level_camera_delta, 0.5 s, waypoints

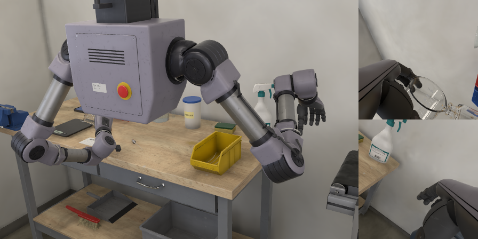R 430 507 1270, 0 100 0, 52 0 85, 96, tips 15 -12 123, 26 105 124, 5 106 125, -16 106 122, -40 102 103. L -372 547 1566, -55 19 82, -38 81 -45, 63, tips 15 -8 124, 24 -85 126, 5 -86 125, -14 -84 121, -35 -80 109. Base. Camera 718, -1 34 94, 100 4 0

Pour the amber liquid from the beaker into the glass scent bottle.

R500500500 L501499501501500503485t502463493i499518498m500513498r500506499l500500500 B499499500
